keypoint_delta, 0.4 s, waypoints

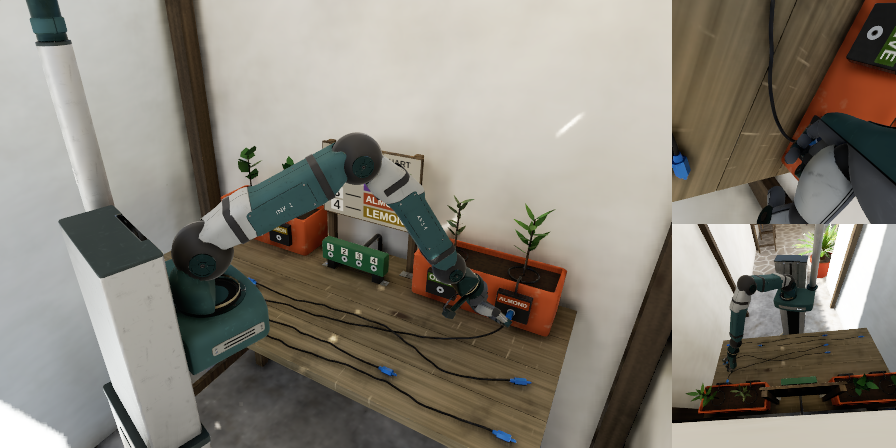R 410 743 877, 77 48 -42, 10 56 82, 19, tips 17 23 106, 17 71 107, 6 44 74. Base. Camera 847, -1 46 89, 100 1 0

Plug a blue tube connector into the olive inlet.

R520489479459542488479517484t500500500i500500500m500500500 B500500500
